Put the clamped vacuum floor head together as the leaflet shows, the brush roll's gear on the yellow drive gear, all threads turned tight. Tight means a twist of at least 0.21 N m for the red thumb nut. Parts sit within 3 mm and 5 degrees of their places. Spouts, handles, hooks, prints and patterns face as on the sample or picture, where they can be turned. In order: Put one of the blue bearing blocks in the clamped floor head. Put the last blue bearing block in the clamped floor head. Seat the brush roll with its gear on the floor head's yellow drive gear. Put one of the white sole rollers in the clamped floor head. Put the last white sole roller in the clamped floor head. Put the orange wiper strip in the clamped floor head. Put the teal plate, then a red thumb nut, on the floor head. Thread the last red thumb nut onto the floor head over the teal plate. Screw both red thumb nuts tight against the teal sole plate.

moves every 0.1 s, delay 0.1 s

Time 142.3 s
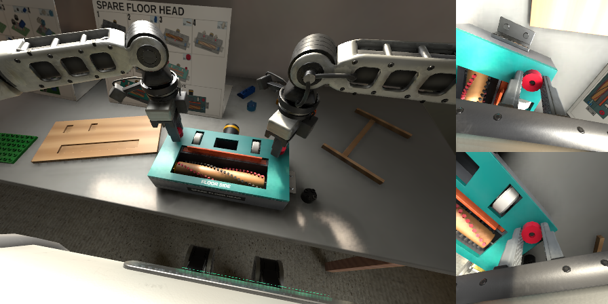C555 R534592317500600500571500571028e599530288 L469593329501600500512500599028e402537302 E509555

R500500500500556500500e500499500 L498500500501556500500
R500500500500556500500 L498500500501557500500
R500500501500557500500 L499500501501557500500
R500500501500557500500 L499500501501556500500
R500500501500556500500 L499500501501556500500e499495500
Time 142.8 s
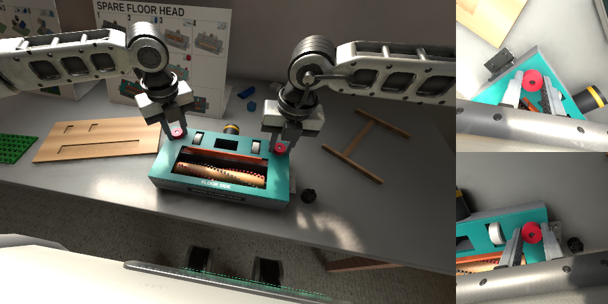C555 R534593317500600500597500475028e600531288 L469593329500600499591500541028e403536302 E509555

R500500500500557500500e500500500 L499500501501557500500
R500499500500558500500 L499500500501558500500
R500500500500486500500 L500500500500486500500
hold
hold
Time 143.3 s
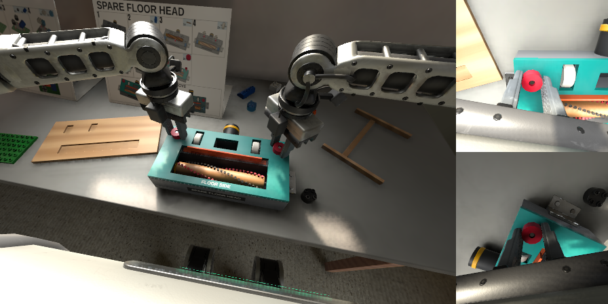C555 R534593317500600500566500425030e600532288 L469593329500600500599500483030e402535302 E509555

hold
hold
R499500500500507500500 L500500500500507500500
R499500500500513500500 L500500500500513500500
R500500500500512500500 L500500500500513500500
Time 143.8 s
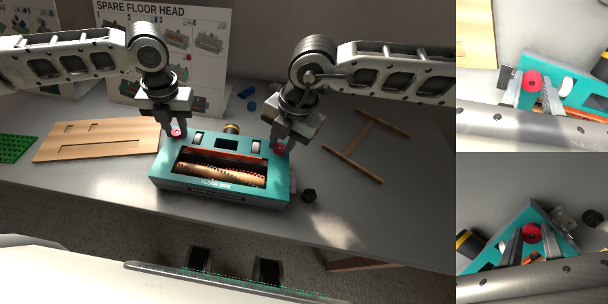C555 R534593317500600500573500431028e600532288 L469593329500600500600500492029e402535302 E509555

R500500500500507500500
R500500500500504500500
hold
R500500500500503500510 L500500499500502500510
R500500500500502500509 L500500499500502500509
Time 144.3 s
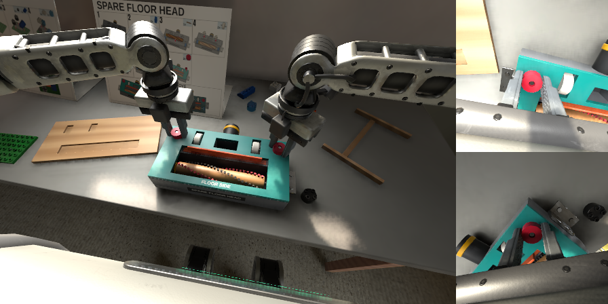C555 R534593317500600500566500425029e600532288 L469593329500600500599500483029e403535302 E509555

hold
R500500500500501500500
hold
hold
R500491500 L500491500
